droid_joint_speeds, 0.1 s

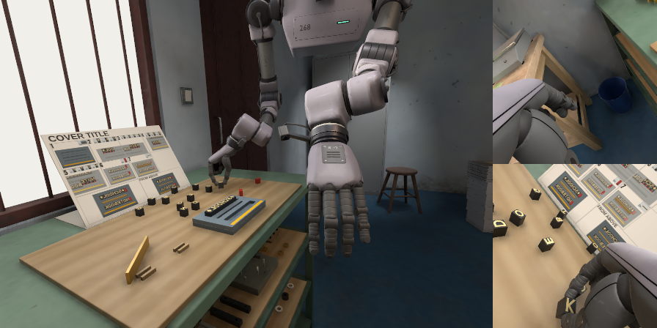R joints -31 -1 100 -41 -67 94, 217 -366 55, 0 0 -100, 20 -98 0, 5, tips 13 32 124, 22 60 125, 5 43 69, -11 40 61, -27 38 55. L joints 35 -18 41 152 42 -159, 622 -38 105, 0 0 -100, -100 0 0, 96, tips 15 12 123, 26 -105 124, 5 -106 125, -16 -106 122, -40 -102 103. Torso joints 678. Base. Camera 990 -59 292, -95 -25 -21, -24 97 -5

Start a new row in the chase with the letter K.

[-0.08, -0.02, 0.40, 0.08, 0.09, -0.67, 1.00, 0.012, 0.002, -0.001, 0.000, 0.000, 0.000, 0.000, 0.000, -0.010, 0.000, 0.005, -0.016, 0.000, 0.000, 0.000, 0.00, 0.00, 0.00, 0.00, 0.00, 0.00, 0.00, 0.000, 0.000, 0.000, 0.000, 0.000, 0.000, 0.000, 0.000, 0.000, 0.000, 0.000, 0.000, 0.000, 0.000, 0.000, -0.001, 0.000, 0.000, 0.00]
